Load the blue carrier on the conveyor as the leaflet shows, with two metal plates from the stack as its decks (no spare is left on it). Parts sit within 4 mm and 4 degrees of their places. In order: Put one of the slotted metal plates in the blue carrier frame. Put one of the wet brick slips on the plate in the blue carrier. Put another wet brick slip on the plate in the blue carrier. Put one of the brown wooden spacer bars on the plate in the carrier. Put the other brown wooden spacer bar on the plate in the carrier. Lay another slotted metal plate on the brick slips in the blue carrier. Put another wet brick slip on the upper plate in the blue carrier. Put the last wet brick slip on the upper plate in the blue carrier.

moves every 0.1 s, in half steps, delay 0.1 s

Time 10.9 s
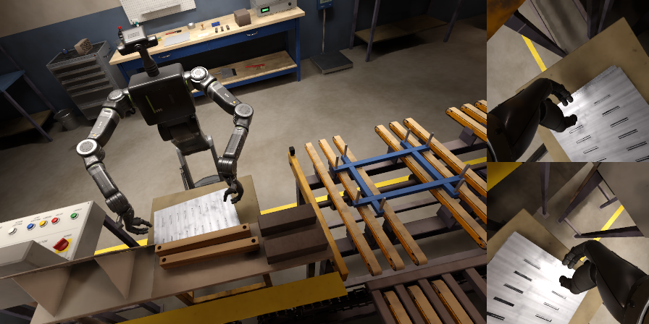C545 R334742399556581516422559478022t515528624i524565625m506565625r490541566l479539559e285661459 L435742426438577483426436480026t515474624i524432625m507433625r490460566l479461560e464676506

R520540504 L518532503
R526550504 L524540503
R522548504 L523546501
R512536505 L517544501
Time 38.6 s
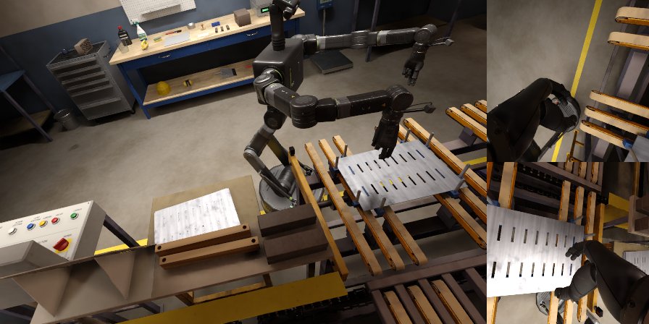C545 R603685430512587547470548418073t515503624i524590625m506590625r490541566l478539559e527633435 L681690541467576444466435432028t515474624i524432625m506432625r490460566l479461559e630650604

R371476423479474513500
R371476423479474513500
R372476425479476513500e394498489
R372478425476476512500
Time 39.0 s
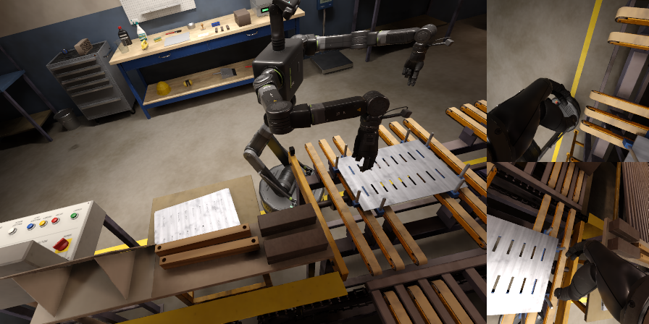C545 R577681414497594535482534408073t515503624i524590625m506591625r490541566l478539559e506632430 L681690541467576444466435432028t515474624i524432625m506432625r490460566l479461559e630650603

R372476425476476512500
R372476425477476513500
R372476425477474513500
R372478425478474511500
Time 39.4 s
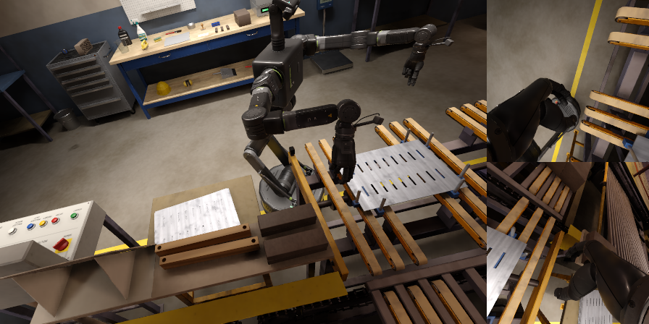C545 R548677395484597516498516401073t515503624i524590625m506591625r490541566l478539559e479636430 L681690541467576444466435432028t515474624i524432625m506432625r490460566l479461559e630650603

R372478427478476511500
R373480429480478510500
R380486433482482510500
R390494436488486508500
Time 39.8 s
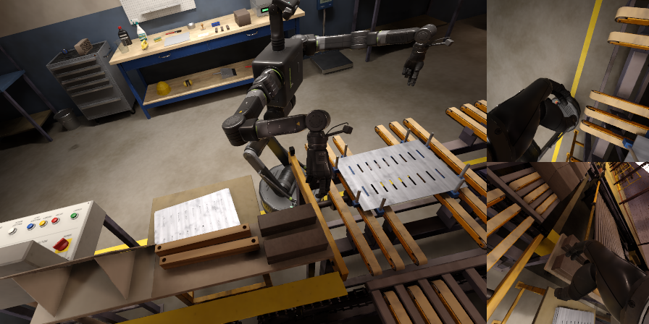C545 R524673380477597501512504401073t515503624i524590625m506591625r490541566l478539559e461644436 L681690541467576444466435432028t515474624i524432625m506432625r490460566l479461559e630650603

R400502441491492505500
R410508446e460528525
R421510456e471526520
R444508467
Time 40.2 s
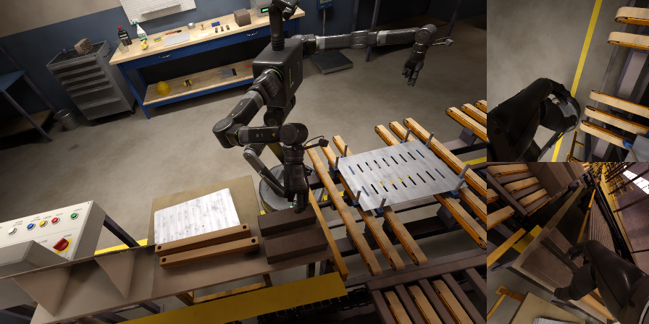C545 R507675370475597496516500401073t515503624i524590625m506591625r490541566l478539559e454648440 L681690541467576444466435432028t515474624i524432625m506432625r490460566l479461559e630650603

R464504480
R483502493
hold
hold
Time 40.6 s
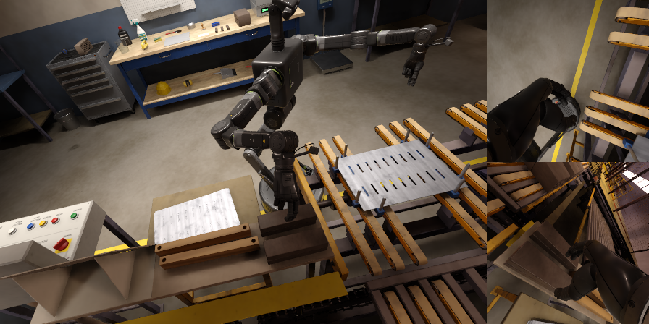C545 R501676366475597496516500401073t515503624i524590625m506591625r490541566l478539559e451650442 L681690541467576444466435432028t515474624i524432625m506432625r490460566l479461559e630650603

hold
hold
hold
R501496504
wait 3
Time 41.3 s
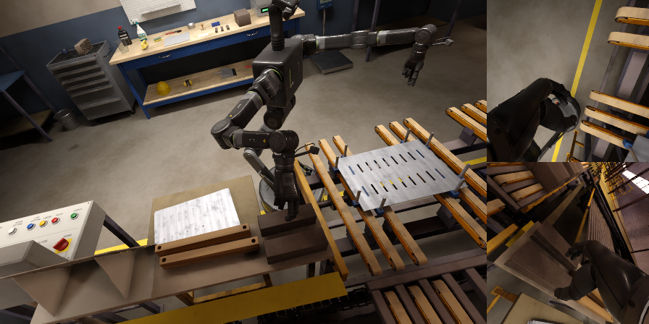C545 R501676366475597496516500401073t515503624i524590625m506591625r490541566l478539559e452650442 L681690541467576444466435432028t515474624i524432625m506432625r490460566l479461559e630650603

R501520504
R502542506
R501558504
R501558502
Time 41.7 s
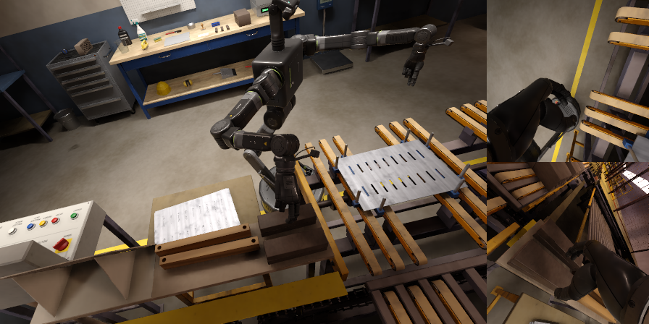C545 R501681366474597496516500401073t515503624i524590625m506591625r490541566l478539559e451651442 L681690541467576444466435432028t515474624i524432625m506432625r490460566l479461559e630650603

R501550502
R499538504t500504500i500497500m500497500
R499520504t500506500i500495500m500495500
R499510504t500506500i500495500m500495500
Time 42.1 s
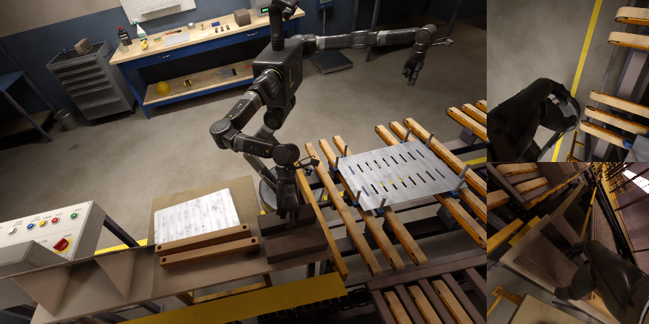C545 R502691366474597496516500401069t515505624i523589625m506589625r490541566l478539559e449651443 L681690541467576444466435432028t515474624i524432625m506432625r490460566l479461559e630650603

R499502503t500506500i500495500m500495500
R499500503t500505500i500495500m500495500
Rt500505500i500495500m500495500
R499500503t500504500i501500500m500499500
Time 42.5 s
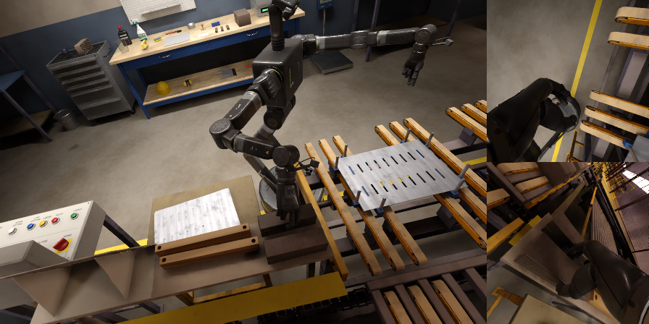C545 R502692366475597496516500401056t515512624i524582625m506583625r490541566l478539559e449651443 L681690541467576444466435432028t515474624i524432625m506432625r490460566l479461559e630650603

Ri500498500m500499500
Rt501511499i499494499m500495499r500500498l501500498
Rt502518498i499490500m500491499r500500497
Rt502520497i499490499m500490498r500500497l501500497
Rt502521497i499488499m500489498r500500497
Rr500500497l501500498
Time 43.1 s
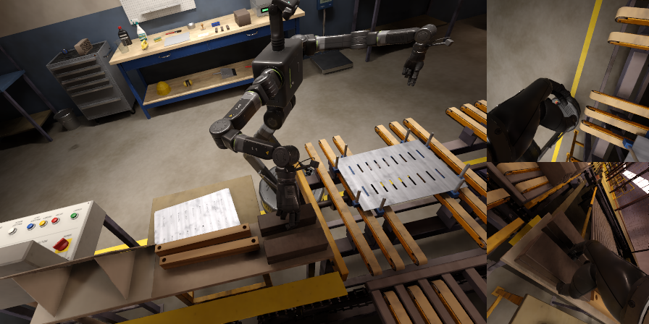C545 R502692366475597496516500401053t515514624i524581625m506582625r490541563l479540557e449651443 L681690541467576444466435432028t515474624i524432625m506432625r490460566l479461559e630650603

Rr500500497l500500498
R499492504r500500497l500500498
R499478504
R499458504t501521497r500501497l500501498
R501436504
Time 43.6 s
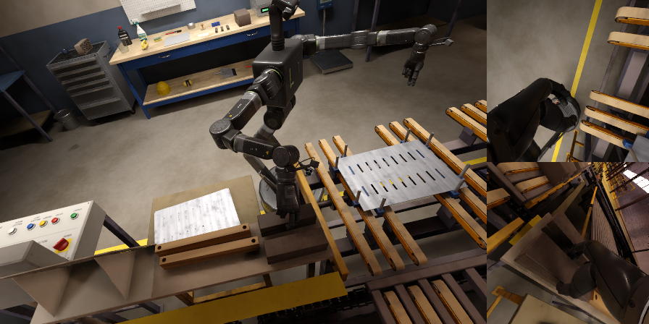C545 R501692366474597496516501401053t516513624i524581625m506581625r490540559l479540554e449651443 L681690541467576444466435432028t515474624i524432625m506432625r490460566l479461559e630650603

R503426503
R503436503r499501499l500501499
R501456504
hold
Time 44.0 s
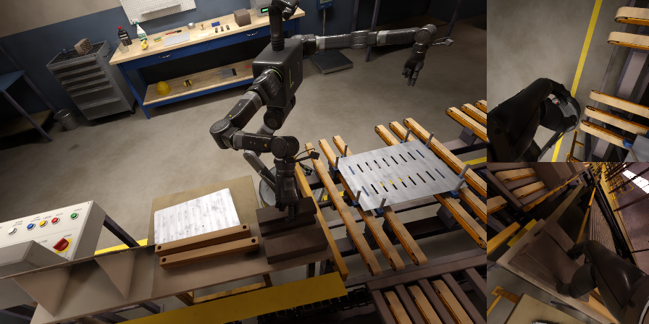C545 R502681366475597496516500401053t516513624i524581625m506581625r490542557l478541552e450650442 L681690541467576444466435432028t515474624i524432625m506432625r490460566l479461559e630650603

Rr500501499l500501499
hold
hold
R511492509500496500500e504504499
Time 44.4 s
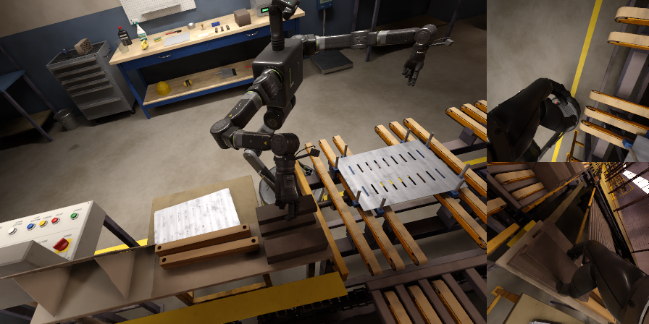C545 R502679366475597496516500401053t516513624i524581625m506581625r490543556l478542551e451650442 L681690541467576444466435432028t515474624i524432625m506432625r490460566l479461559e630650603

R524494518500492500500e507504496
R551498528498484501500
R573502540498476501500t499521496
R601504554500466500500
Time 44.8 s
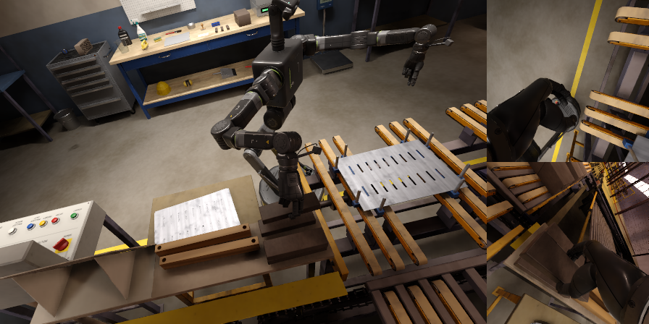C545 R506679368475597495521500402053t516513624i524581625m506581625r490543556l478542551e452650441 L681690541467576444466435432028t515474624i524432625m506432625r490460566l479461559e630650603

R618508564500460500500
R628510569500458500500
R631510570500458500500
R631508570500458500500
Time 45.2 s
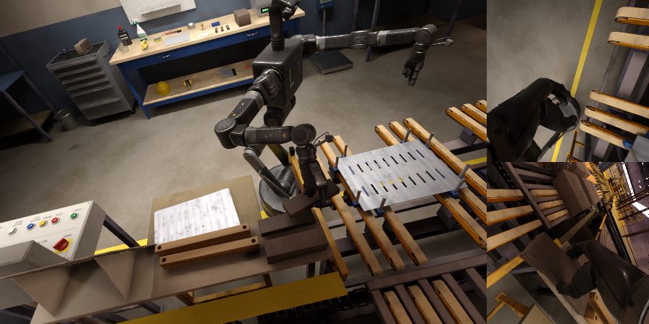C545 R528682379476596488544500410053t515513624i524581625m506581625r490543556l478542551e457647438 L681690541467576444466435432028t515474624i524432625m506432625r490460566l479461559e630650603

R631508570501456497500
R631508570501456497500e570470476
R632508572499456498500e578466476
R629506571500456500500e583466478
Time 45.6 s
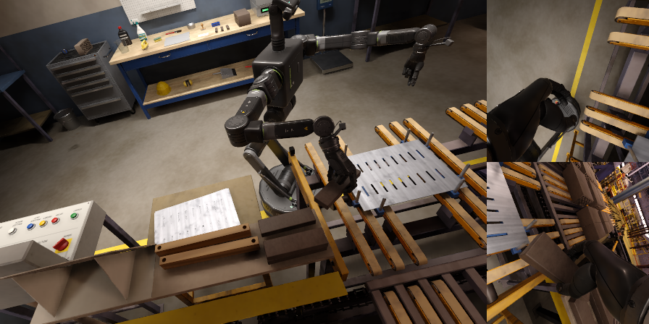C545 R554685392481597483569501427053t515513624i524581625m506581625r490543556l478542551e469642433 L681690541467576444466435432028t515474624i524432625m506432625r490460566l479461559e630650603

R631508570500456500500e591468482
R630508568499458498500e596474487
R630510566499458498500e598476492
R628508567499458498500
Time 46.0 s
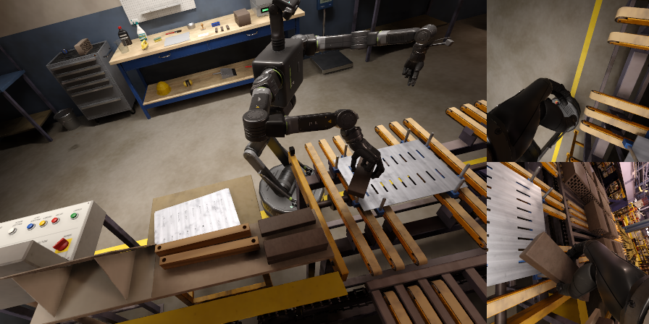C545 R580688405486596478587501450053t515513624i524581625m506581625r490543556l478542551e486635429 L681690541467576444466435432028t515474624i524432625m506432625r490460566l479461559e630650603

R628506569499456498500
R628506569499456498500
R630508568499456498500e615498519
R630508566499458498500e620502528
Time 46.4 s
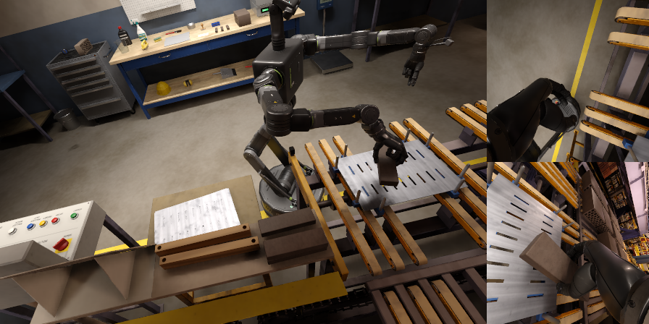C545 R606692418493597475598501478053t515513624i524581625m506581625r490543556l478542551e507633430 L681690541467576444466435432028t515474624i524432625m506432625r490460566l479461559e630650604

R629508564499458498500e616510535
R615512558499462498500e606522538
R595520548499468498500e587528538
R558538530499480498500e561534527
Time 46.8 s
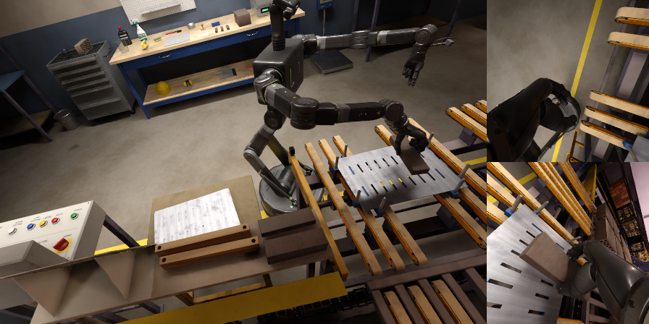C545 R631695430500597474600501506053t515513624i524581625m506581625r490543556l478542551e529635436 L682690541467576444466435432028t515474624i524432625m506432625r490460566l479461559e630650604

R523550512e529532514
R502562499e517536507
R497562497e510534505
R496552499e510530505 Le501498491
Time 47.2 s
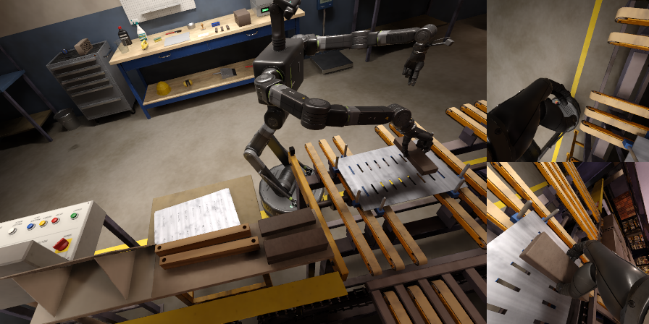C545 R639706434503597474599501515053t515513624i524581625m506581625r490543556l478542551e538641439 L682690542467576444466435432028t515474624i524432625m506432625r490460566l479461559e630650604

R497536499499500498500e508522504
R498522501e503516503
R497508503e505508503
Re505502503
